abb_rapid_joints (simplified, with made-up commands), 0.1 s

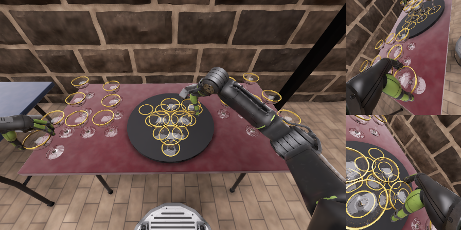R joints 59 27 -53 99 43 -82 28, 552 -82 110, 2 -5 -100, 90 43 0, 96, tips 15 -12 123, 24 106 124, 6 107 126, -10 41 64, -22 40 58. L joints 25 98 -43 84 136 -56 -73, 378 530 93, 1 1 -100, -71 70 0, 82, tips 15 1 126, 24 -96 126, 6 -97 125, -10 -40 60, -21 -40 54. Torso joints 296. Base. Head 0 48. Camera 100 2 545, 67 0 -74, 0 -100 0
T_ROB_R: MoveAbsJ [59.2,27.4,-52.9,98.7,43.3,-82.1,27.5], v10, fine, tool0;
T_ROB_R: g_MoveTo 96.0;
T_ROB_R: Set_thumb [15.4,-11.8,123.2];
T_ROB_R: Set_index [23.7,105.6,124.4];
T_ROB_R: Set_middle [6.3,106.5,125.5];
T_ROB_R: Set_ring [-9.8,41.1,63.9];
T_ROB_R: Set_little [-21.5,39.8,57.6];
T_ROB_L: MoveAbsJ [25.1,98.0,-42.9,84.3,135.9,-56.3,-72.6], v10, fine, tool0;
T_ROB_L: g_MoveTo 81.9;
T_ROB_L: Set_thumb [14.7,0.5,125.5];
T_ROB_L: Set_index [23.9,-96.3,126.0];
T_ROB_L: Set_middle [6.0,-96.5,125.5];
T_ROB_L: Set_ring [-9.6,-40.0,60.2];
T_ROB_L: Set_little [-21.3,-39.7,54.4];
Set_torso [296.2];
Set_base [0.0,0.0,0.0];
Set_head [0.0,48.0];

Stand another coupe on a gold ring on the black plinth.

T_ROB_R: Set_thumb [15.3,-11.9,123.7];
T_ROB_R: Set_index [23.6,105.8,124.4];
T_ROB_R: Set_middle [6.2,106.9,125.5];
T_ROB_R: Set_ring [-9.8,41.5,65.0];
T_ROB_R: Set_little [-21.3,40.1,58.2];
T_ROB_L: MoveAbsJ [25.1,98.0,-42.9,84.2,135.9,-56.4,-72.6], v10, fine, tool0;
T_ROB_L: g_MoveTo 67.2;
T_ROB_L: Set_thumb [14.8,-10.6,126.6];
T_ROB_L: Set_index [23.5,-90.0,126.9];
T_ROB_L: Set_middle [6.0,-89.6,125.5];
T_ROB_L: Set_ring [-9.7,-40.1,58.6];
T_ROB_L: Set_little [-20.7,-40.9,52.4];
Set_head [-0.1,48.2];
